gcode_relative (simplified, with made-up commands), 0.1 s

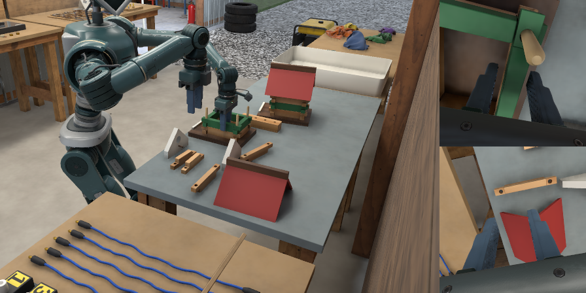R 371 -362 280, 0 0 -100, 48 88 0, 35. L 495 -41 70, 0 1 -100, -50 -87 0, 35. Base. Camera 364 -1481 736, 7 88 -47, 100 -6 4

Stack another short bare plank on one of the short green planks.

T1 G91 G1 X0.0 Y1.1 Z-1.1 A0.0 B0.0 C1.7 S34.7
T2 G91 G1 X-0.1 Y0.0 Z3.9
